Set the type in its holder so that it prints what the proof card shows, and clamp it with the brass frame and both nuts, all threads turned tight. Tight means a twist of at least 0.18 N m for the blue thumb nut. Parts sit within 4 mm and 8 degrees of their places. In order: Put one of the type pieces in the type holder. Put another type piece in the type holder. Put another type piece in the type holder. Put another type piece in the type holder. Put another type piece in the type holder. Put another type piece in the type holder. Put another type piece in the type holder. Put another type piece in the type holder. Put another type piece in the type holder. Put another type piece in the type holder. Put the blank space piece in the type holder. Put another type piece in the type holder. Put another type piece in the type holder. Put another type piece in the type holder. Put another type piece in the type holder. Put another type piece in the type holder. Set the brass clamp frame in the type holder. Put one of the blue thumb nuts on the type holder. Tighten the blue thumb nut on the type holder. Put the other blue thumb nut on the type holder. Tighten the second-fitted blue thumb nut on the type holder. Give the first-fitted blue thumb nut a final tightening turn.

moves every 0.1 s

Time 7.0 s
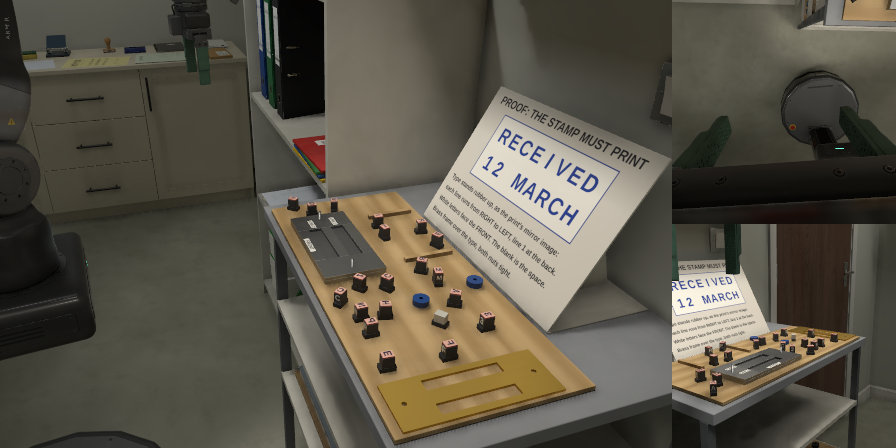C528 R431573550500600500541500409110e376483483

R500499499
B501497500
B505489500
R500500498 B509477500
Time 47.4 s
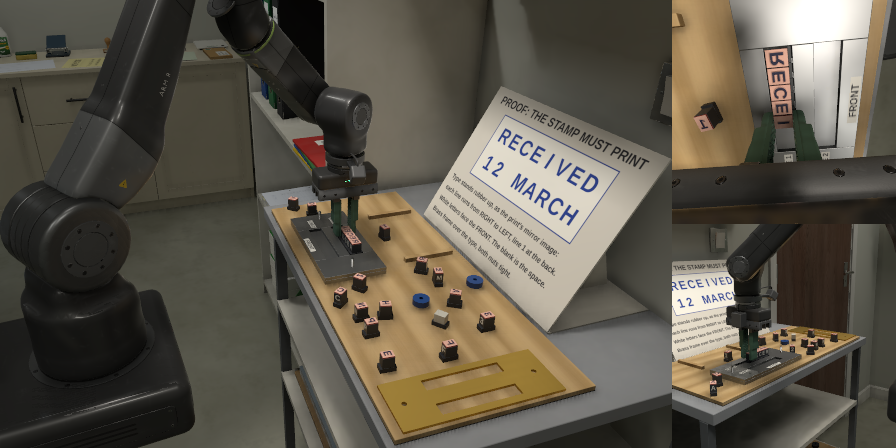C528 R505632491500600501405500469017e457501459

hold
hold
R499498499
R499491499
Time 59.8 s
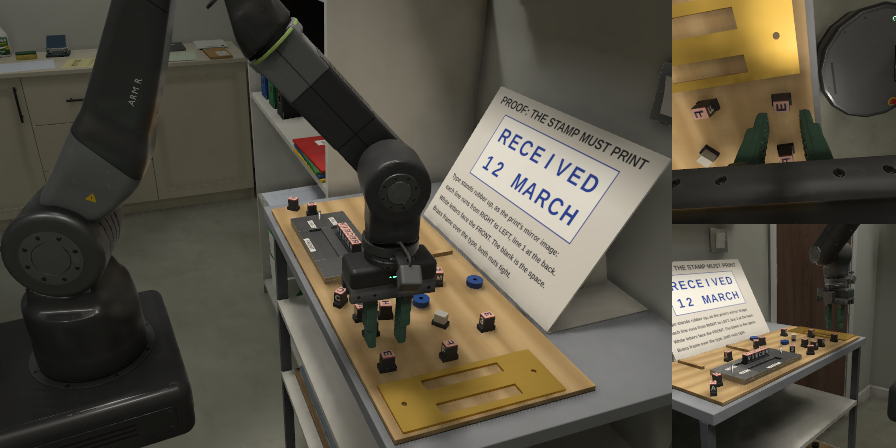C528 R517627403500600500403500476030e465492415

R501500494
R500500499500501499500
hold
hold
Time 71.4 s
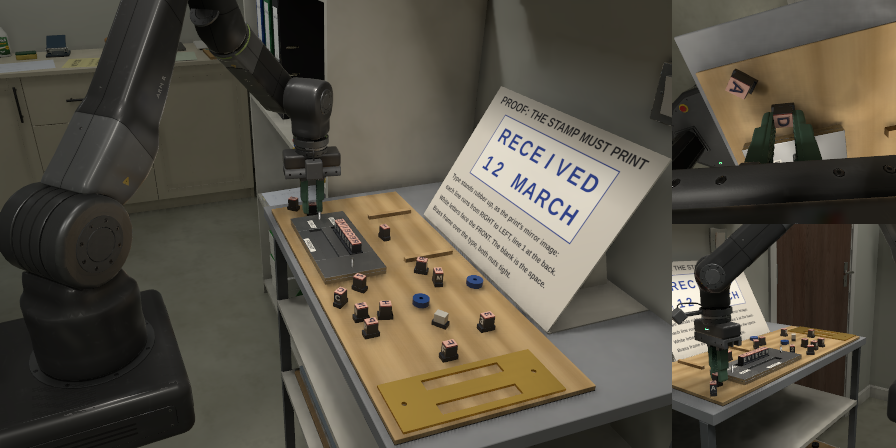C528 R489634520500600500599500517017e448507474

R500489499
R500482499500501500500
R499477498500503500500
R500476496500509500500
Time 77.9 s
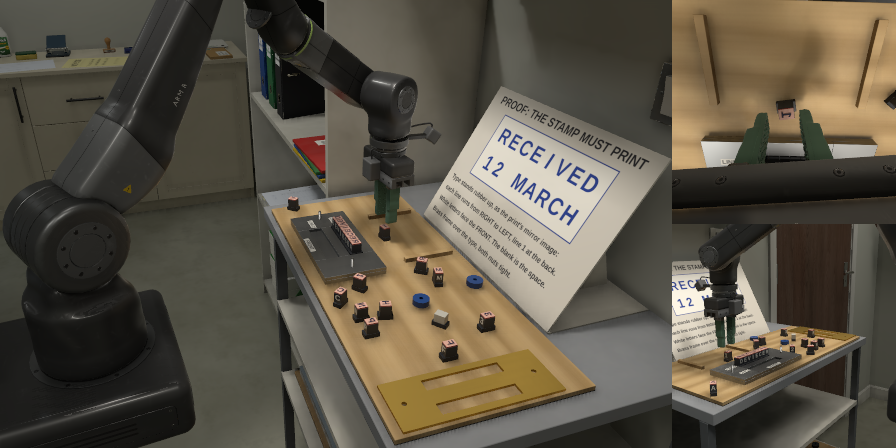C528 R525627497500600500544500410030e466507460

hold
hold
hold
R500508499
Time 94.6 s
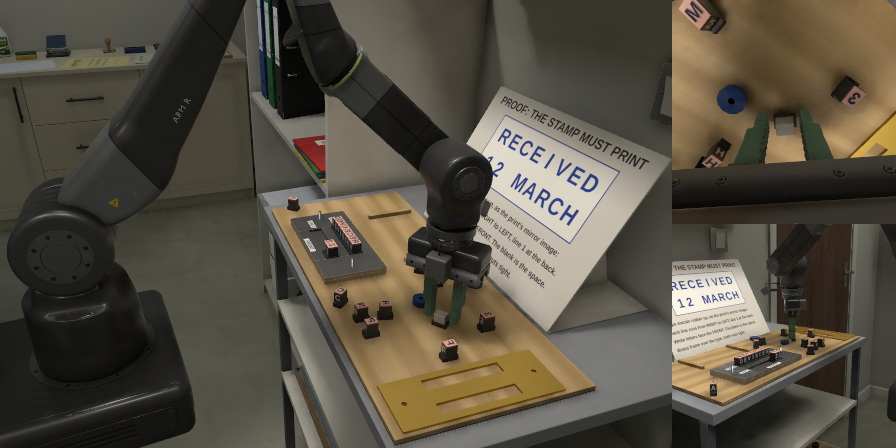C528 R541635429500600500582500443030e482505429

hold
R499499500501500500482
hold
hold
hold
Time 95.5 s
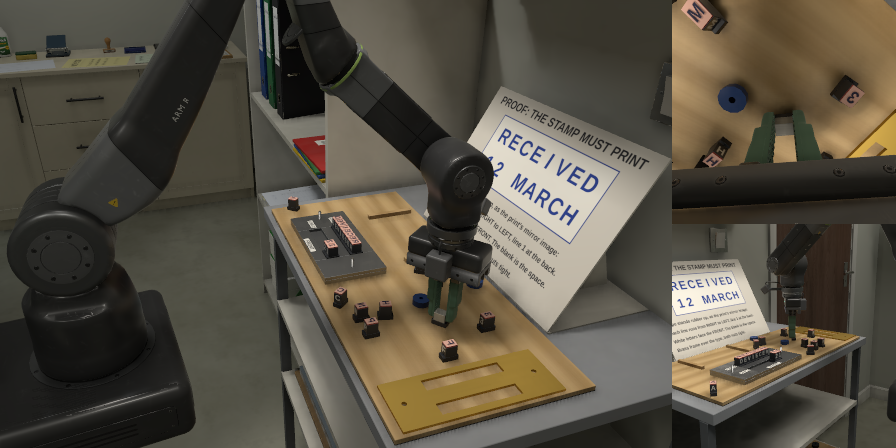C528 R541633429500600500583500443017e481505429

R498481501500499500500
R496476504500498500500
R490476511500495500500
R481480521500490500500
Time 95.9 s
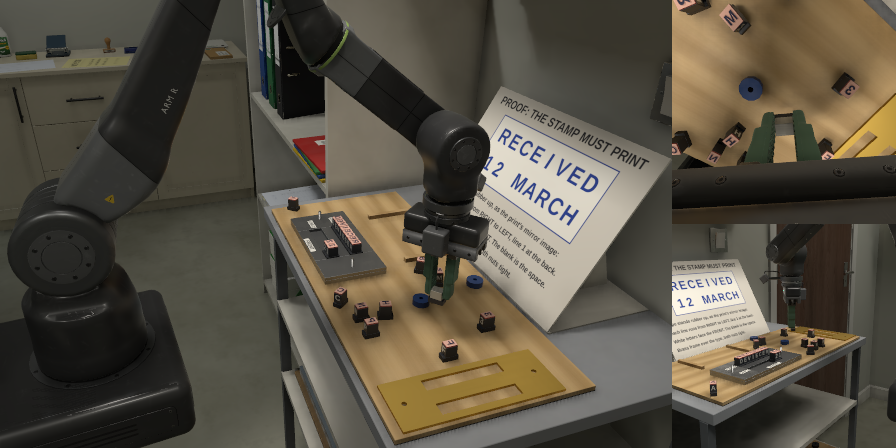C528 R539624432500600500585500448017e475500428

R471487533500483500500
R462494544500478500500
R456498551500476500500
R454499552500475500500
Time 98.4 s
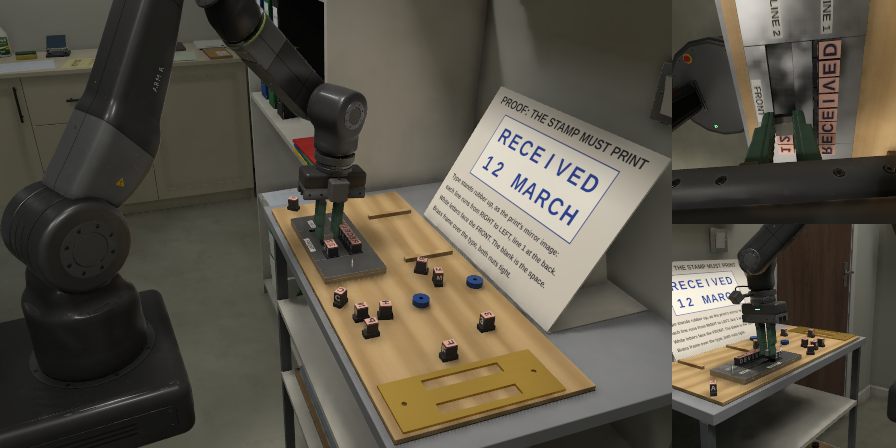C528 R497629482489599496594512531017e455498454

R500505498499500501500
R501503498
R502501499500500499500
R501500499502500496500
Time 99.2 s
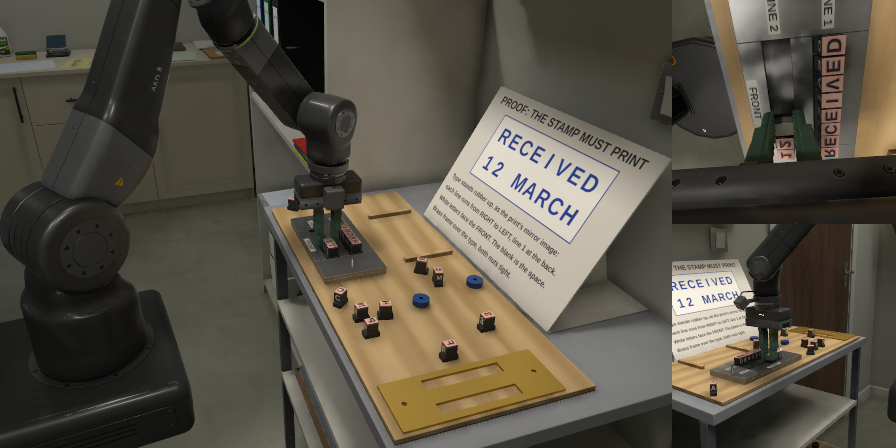C528 R497632481499600499595501531017e453497454

R500500499501500498500
hold
hold
R500500499500500500510
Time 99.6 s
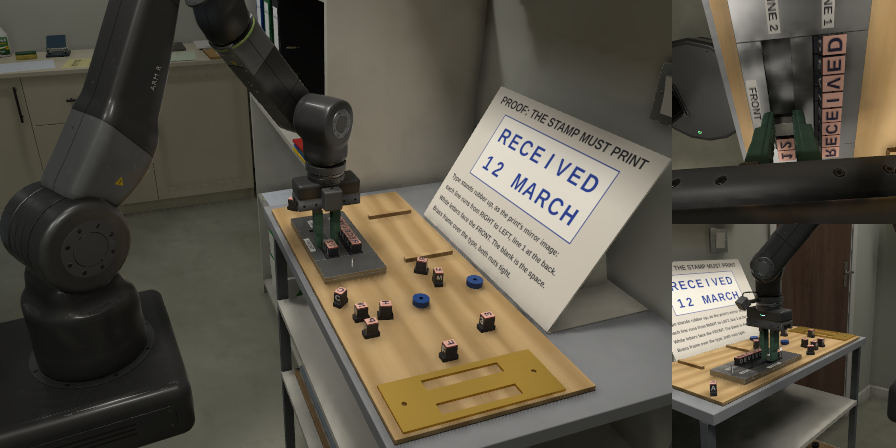C528 R497632481500600500595500531017e453497454

hold
hold
hold
R499498499
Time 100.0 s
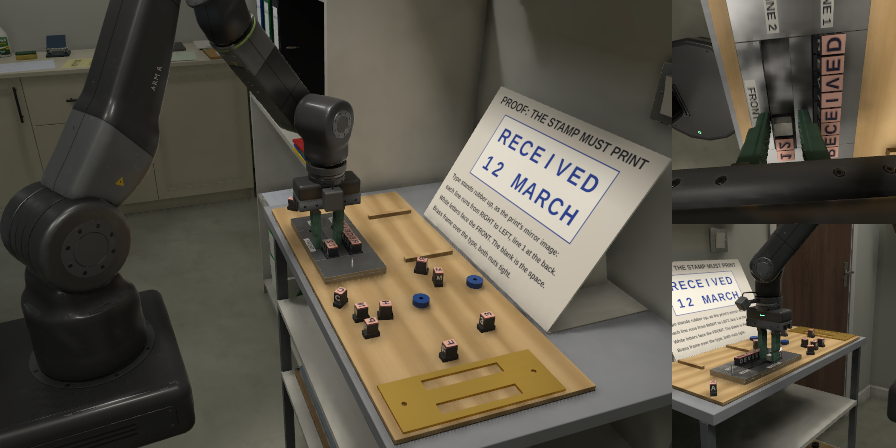C528 R497632481500600500595500531027e453497454

R499491499
R500485499500499500500
R502482497500497500500
R507484495500494500500
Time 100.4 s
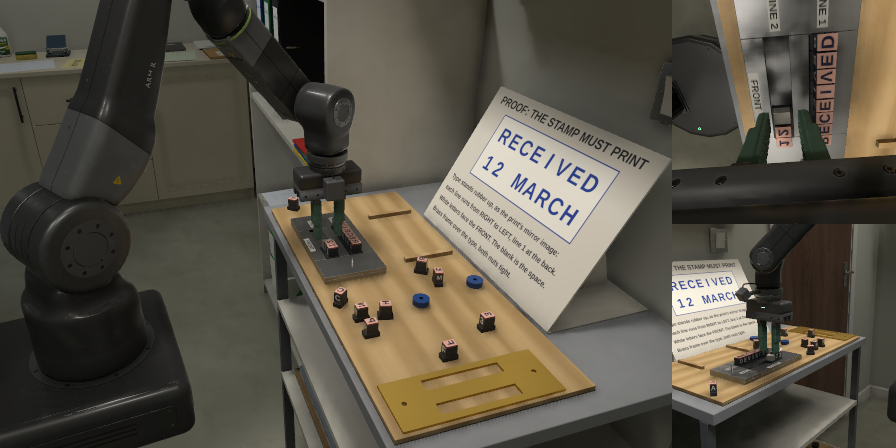C528 R498627480500600500594500533027e451495451

R517490490500486500500
R528497484500476500500
R542500477500466500500
R552500472500458500500
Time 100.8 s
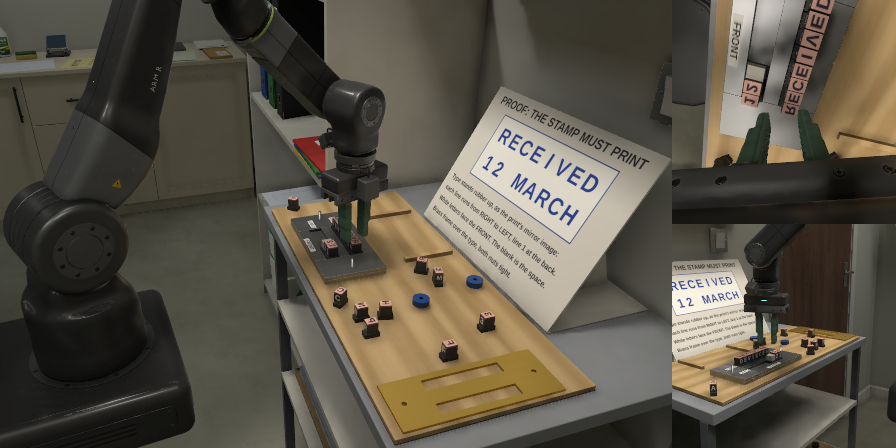C528 R512625473500600500574500567027e456495447

R556500469500454500500
R555500469500453500500
R551502471500457499500
R545503475500462499500
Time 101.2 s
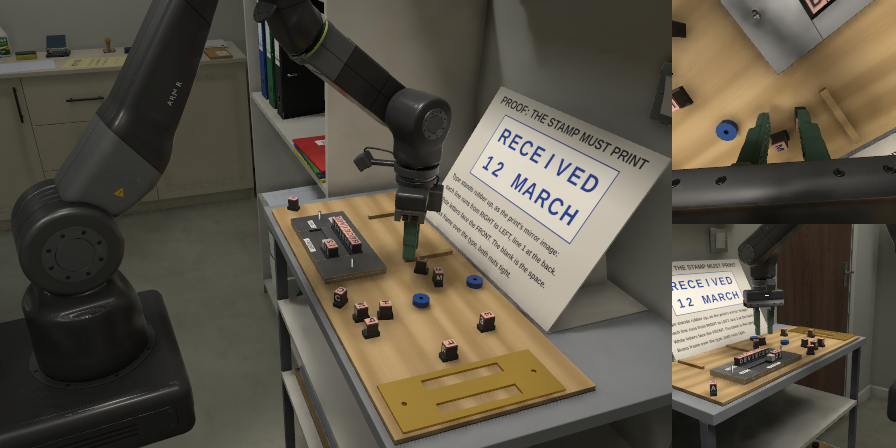C528 R535626460500600500518500598027e470501443

R533503481500471499500
R521502488500481499500
R509501494500491499500
hold
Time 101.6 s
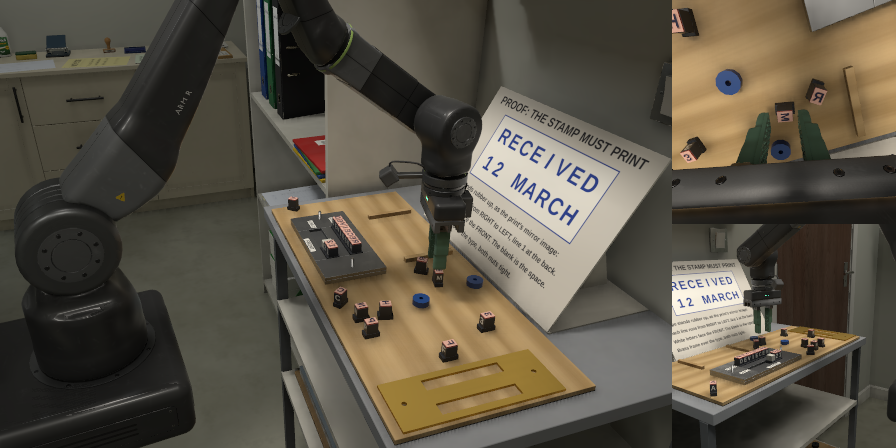C528 R543627456500600500494500600027e477505441

hold
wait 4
R499499501
hold
hold
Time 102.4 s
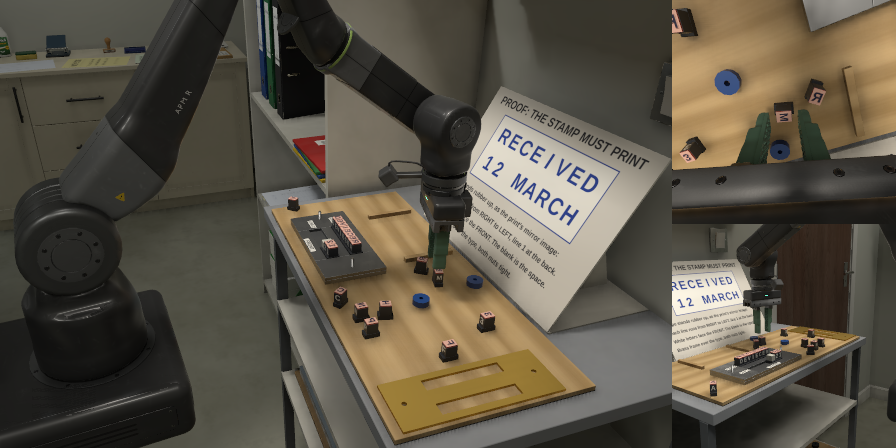C528 R543627456500600500495500600027e477505441

hold
R499509499
R499518499500501501500
R500519499
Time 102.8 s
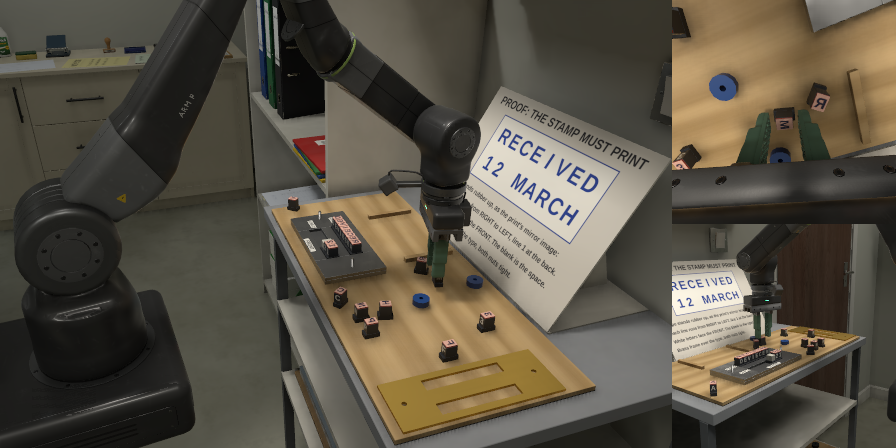C528 R543632456499600500495500600027e479507442

R500513500
R499506500
hold
R499499499
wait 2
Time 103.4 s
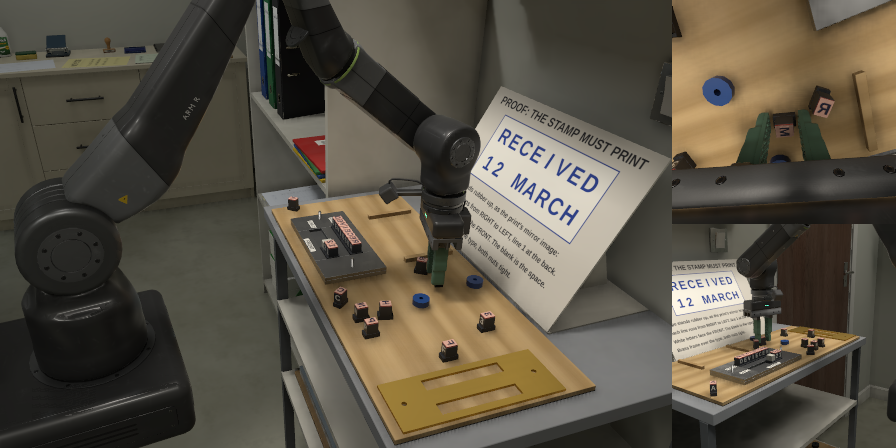C528 R543634456499600500495500600027e481508443

hold
R499500500500500500485
hold
hold
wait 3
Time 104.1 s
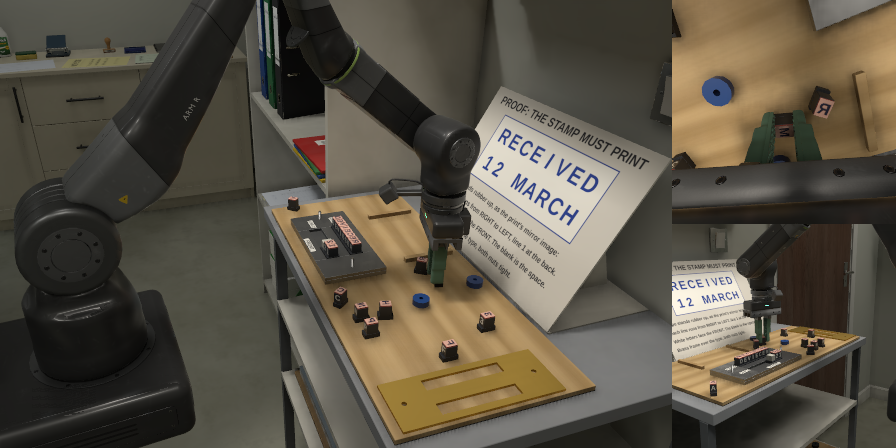C528 R543635456499600500495500600017e481509443

R499495500
R499488500
R498481500500501499500
R496476501500503499500
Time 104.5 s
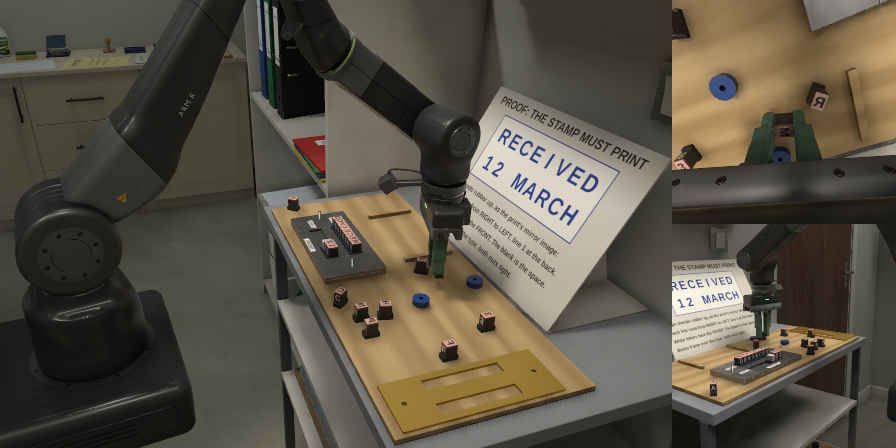C528 R542629456500600500497500600017e478506442

R489477506500508500500
R480480512500514501500
R469487518500522501500
R460494523500531500500
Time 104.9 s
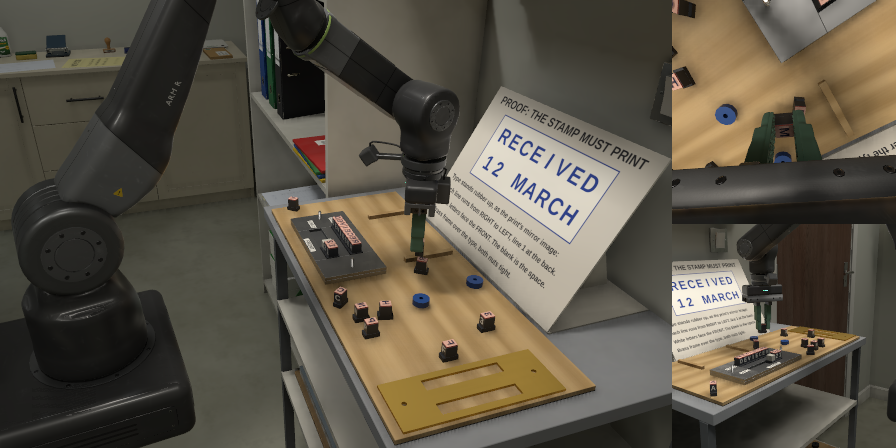C528 R533622462500600500522500597017e470500442

R454498527500535500500
R452499528500536500500
R452500528500537500500
R453501528500537500500
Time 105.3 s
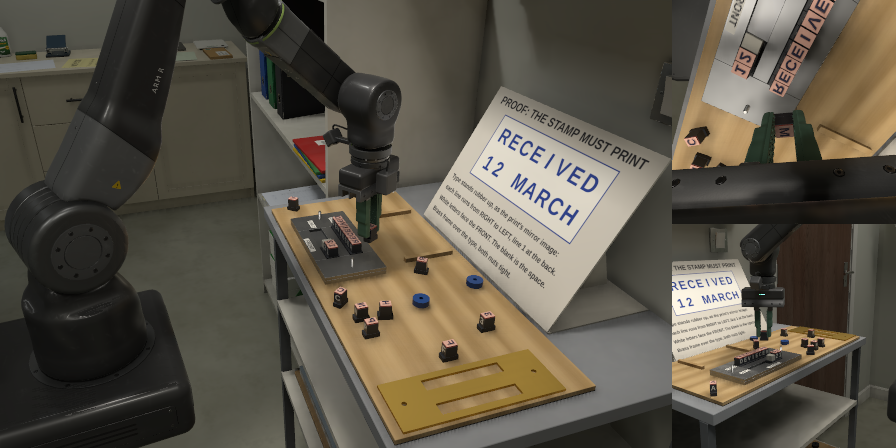C528 R513622474501600500569500572017e458496446

R455501527501535501500
R458502524501533501500
R466502519501527501500
R477502513500518500500
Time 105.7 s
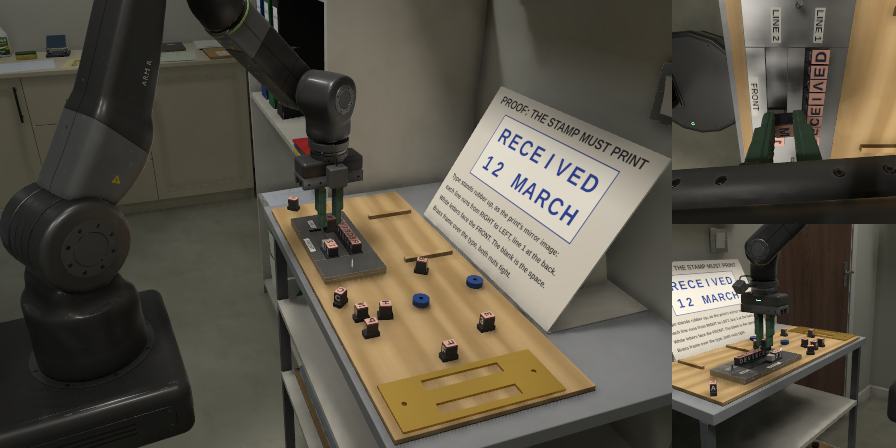C528 R497623484500600500593500537017e449493450

R487501507500510500500
hold
hold
R500500499
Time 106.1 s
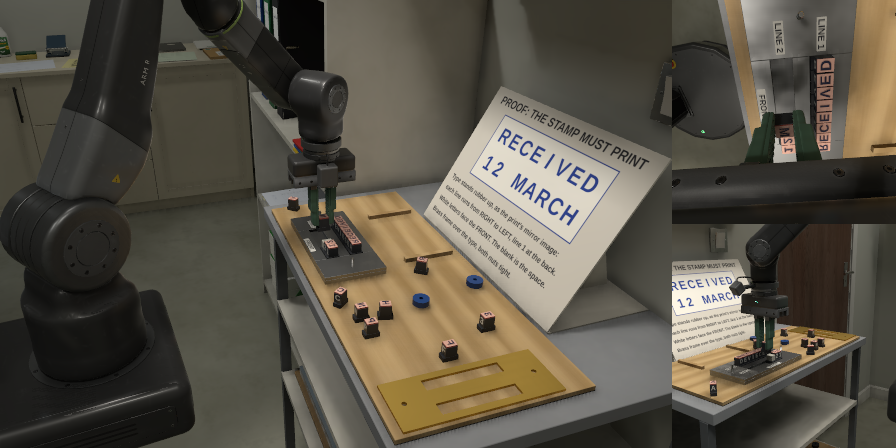C528 R495623485500600500595500532017e447493451

R499500499500501500500
hold
hold
R500506499499500504500
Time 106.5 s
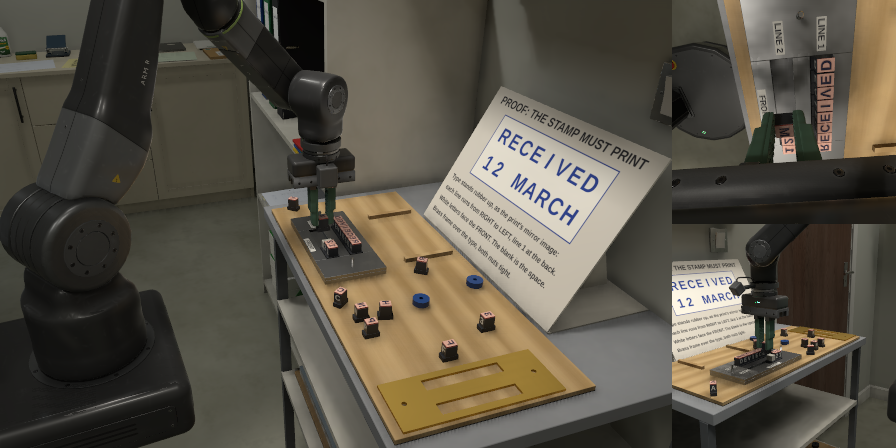C528 R495624485500600500595500531017e447493451

R501513498498500508500
R502515498498500509500
R501511498498500508500
R500507498
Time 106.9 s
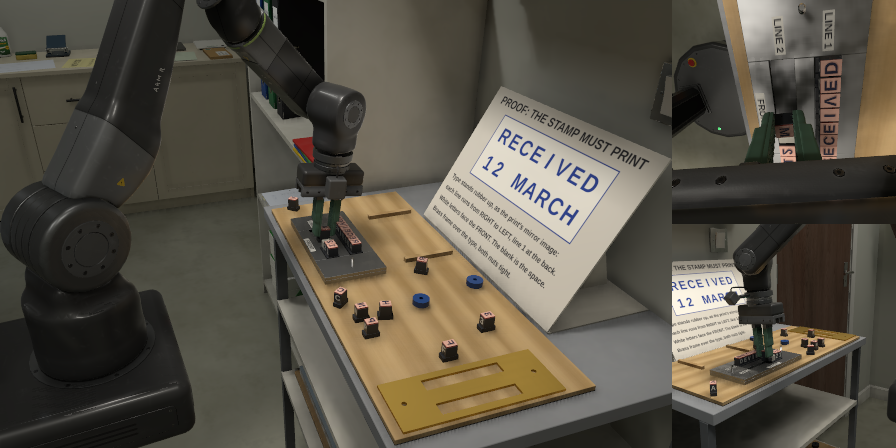C528 R495629485488599497594513530017e454498455

R501505498
hold
R501501499
R501501499501500496500
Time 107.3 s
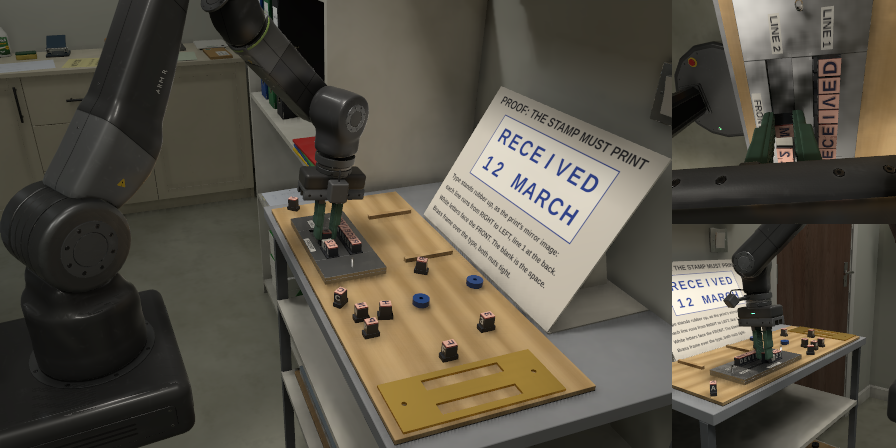C528 R496631485488599497594513530017e455499456

R500501498502500493500
R499502498503500491500
R499503497503500492500
hold
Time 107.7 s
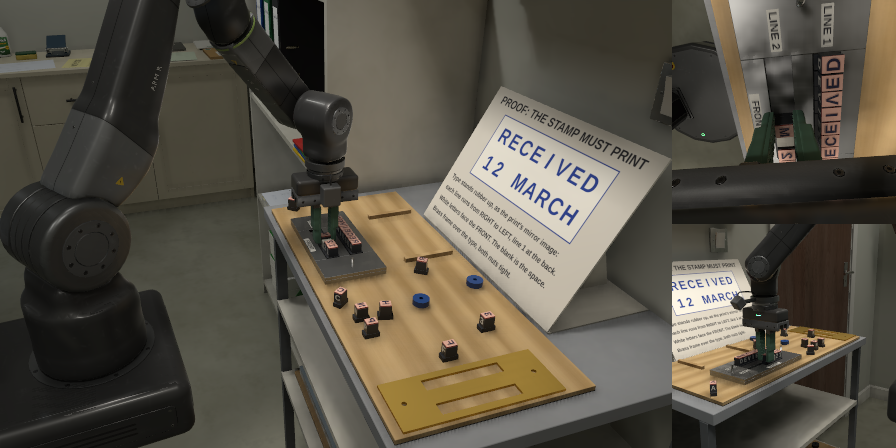C528 R496632484499600501595501530017e452497455

hold
hold
R499500499500500500513
hold
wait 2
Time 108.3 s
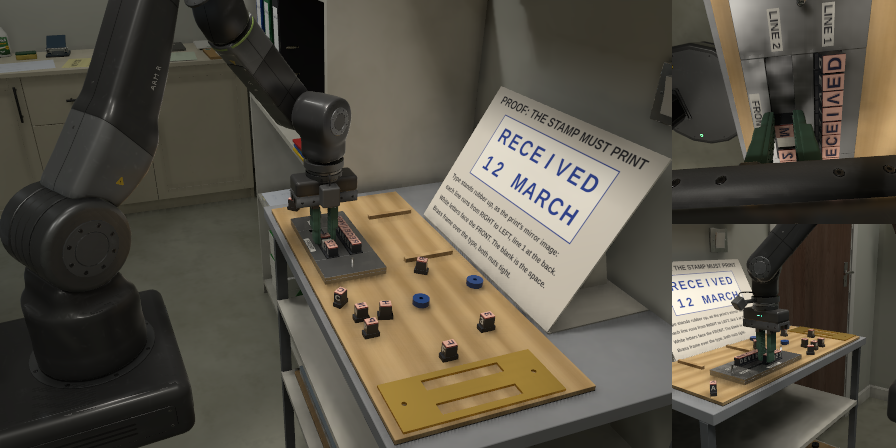C528 R496632484499600501595500530026e452497455

hold
hold
R500495499
R500488499
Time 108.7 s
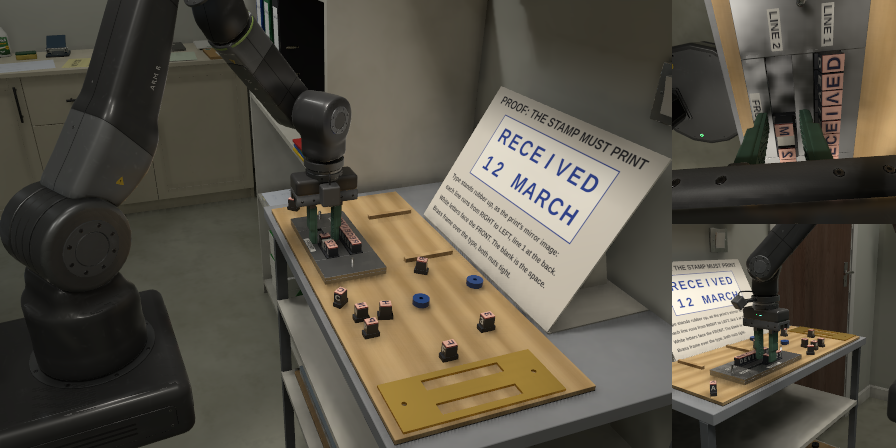C528 R496631484499600501595500530030e452497455

R499483501
R498483504500502499500
R494488511500505500500
R490494521500509500500
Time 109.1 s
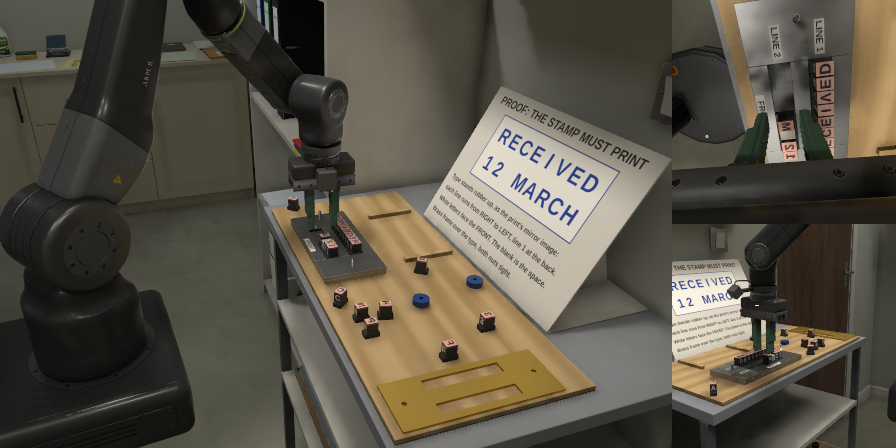C528 R494625487500600501597500526030e448494452

R486498534500514500500
R482500546500519500500
R479501552500522500500
R478500554500523500500
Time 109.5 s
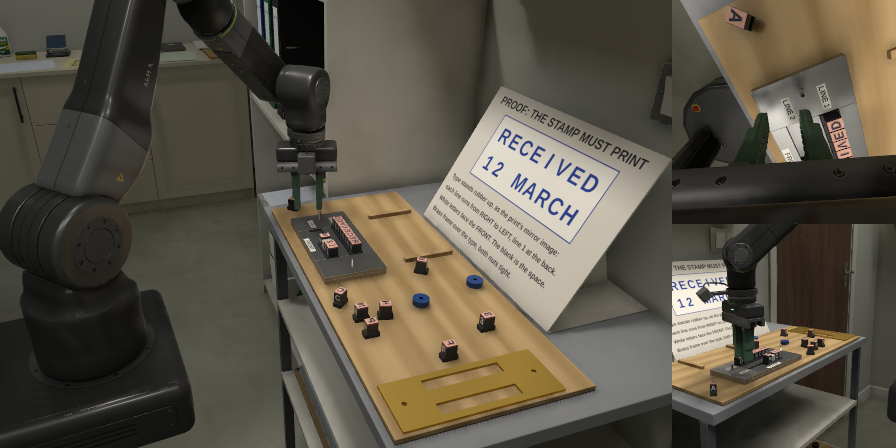C528 R487625507500600500600500498030e444497461

R479501551500522500500
R481502547501520500500
R485503537501517500500
R489503525500512501500
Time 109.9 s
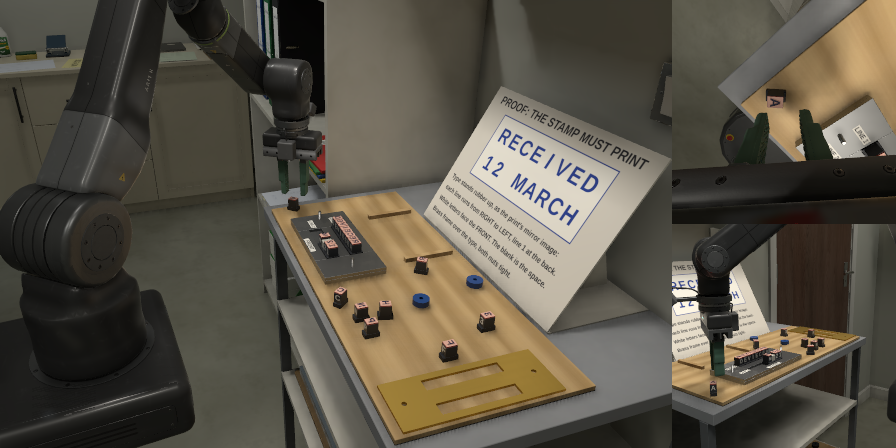C528 R479626526500600500596499470030e440503471

R494502514500506501500
R497500506501502500500
R499499500
hold
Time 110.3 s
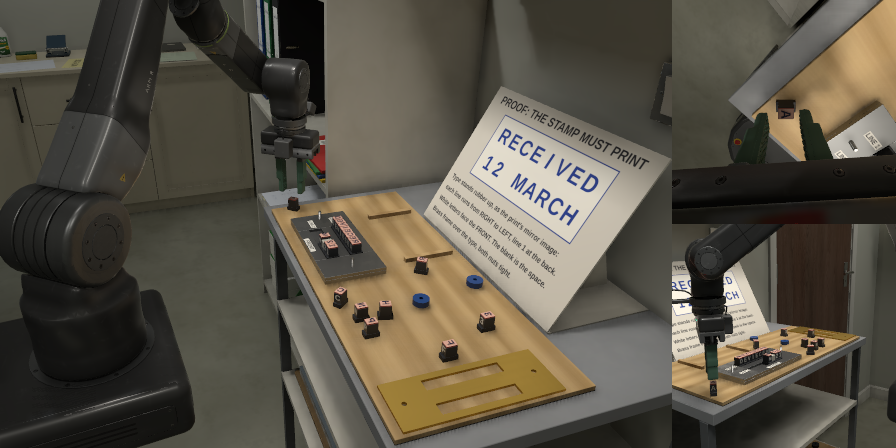C528 R478627529500600500594500467030e440504474

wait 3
R500499498
R500499497
hold
hold
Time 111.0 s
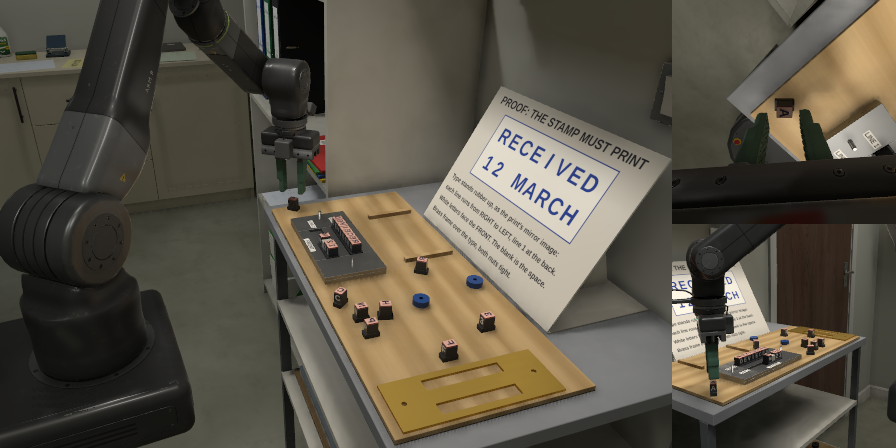C528 R479627528500600500595500467030e440504473

hold
R501503502500506500500
R502507503500511500500
R502512502500508500500
